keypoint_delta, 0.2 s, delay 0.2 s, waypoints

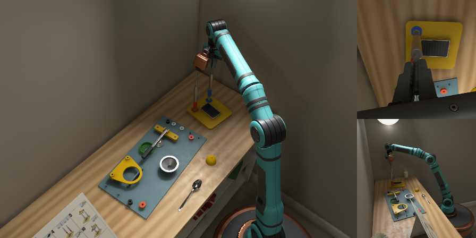R 178 1062 1243, 0 100 0, 83 0 -56, 7. Base. Camera 1347, 0 77 64, 100 0 0

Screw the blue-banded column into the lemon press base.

R502509499505499498493499505 B500500500
